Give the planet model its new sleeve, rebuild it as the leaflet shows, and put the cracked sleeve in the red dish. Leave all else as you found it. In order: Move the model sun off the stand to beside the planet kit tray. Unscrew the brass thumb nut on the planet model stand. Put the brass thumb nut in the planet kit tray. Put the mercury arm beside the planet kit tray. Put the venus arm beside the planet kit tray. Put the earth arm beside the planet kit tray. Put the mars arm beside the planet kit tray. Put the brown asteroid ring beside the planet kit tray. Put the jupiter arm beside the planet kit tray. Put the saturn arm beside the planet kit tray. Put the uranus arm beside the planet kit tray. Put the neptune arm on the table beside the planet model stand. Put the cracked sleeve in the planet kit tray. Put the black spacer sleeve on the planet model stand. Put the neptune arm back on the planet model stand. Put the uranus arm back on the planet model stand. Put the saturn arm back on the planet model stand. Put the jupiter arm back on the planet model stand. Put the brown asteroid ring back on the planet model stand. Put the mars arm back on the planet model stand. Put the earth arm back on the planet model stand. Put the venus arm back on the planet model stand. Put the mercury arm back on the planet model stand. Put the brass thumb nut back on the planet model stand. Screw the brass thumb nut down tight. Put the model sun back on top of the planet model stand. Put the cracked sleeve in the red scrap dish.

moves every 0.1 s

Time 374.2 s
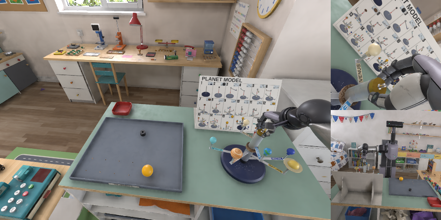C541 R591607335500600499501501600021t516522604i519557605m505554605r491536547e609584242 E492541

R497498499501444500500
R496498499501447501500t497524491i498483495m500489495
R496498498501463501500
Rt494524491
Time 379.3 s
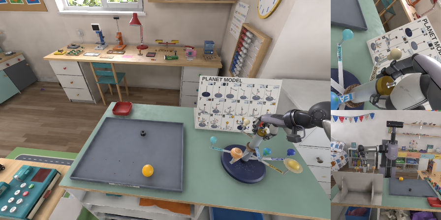C541 R591611335500600500457500590022t511522604i521555606m505557605r492535547e609585243 E492541

R499499500500510499500
R499499500500513500500
R499499500500513500500
R500499500500510500500
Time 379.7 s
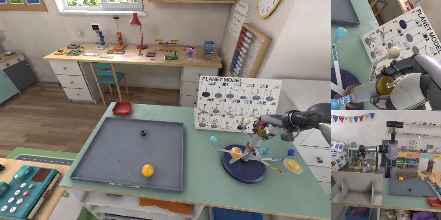C541 R590611335500600500470500595022t510521604i521555606m505557605r492536547e610585242 E492541

hold
R500499500t508519494i497489496
hold
hold
Rt505510498i499494499m500495499
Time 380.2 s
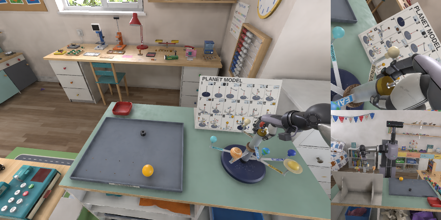C541 R591611335500600500473500596022t510521604i520555606m505557605r492536547e610585242 E492541

Rt499500500i501500500m500499500
Rt500499500i500501500m500502500
Rt500497500i500502500m500503500
Rt501497500i499503500m500504500
